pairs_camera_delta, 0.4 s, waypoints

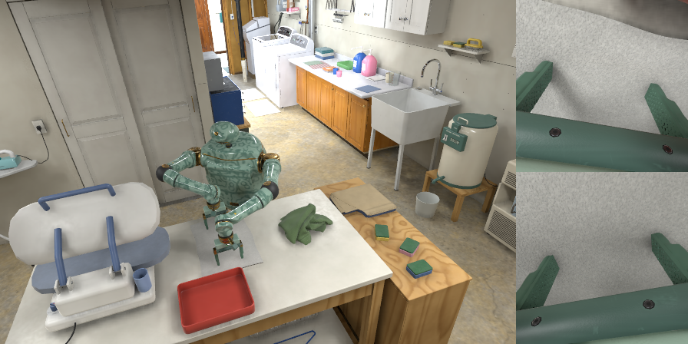R -221 283 1799, 8 86 51, -94 23 -23, 105. L -133 413 1567, 9 88 47, -94 23 -24, 105. Base. Camera 1162, -8 -86 -51

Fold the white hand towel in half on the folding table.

R: position x=-1 y=+3 z=+2 rotation rx=+0.2 ry=+0.1 rz=+0.5 | L: position x=+0 y=+2 z=+2 rotation rx=-1.0 ry=+0.1 rz=+0.1
